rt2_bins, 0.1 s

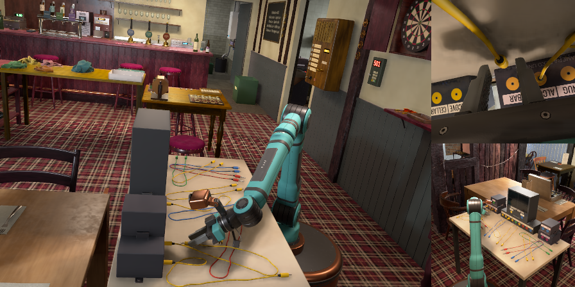R 717 462 23, 77 -22 -60, 28 96 0, 31. Camera 1056 1527 767, -32 -89 -32, -95 30 12

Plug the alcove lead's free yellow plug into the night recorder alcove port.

0 128 128 128 128 127 128 183
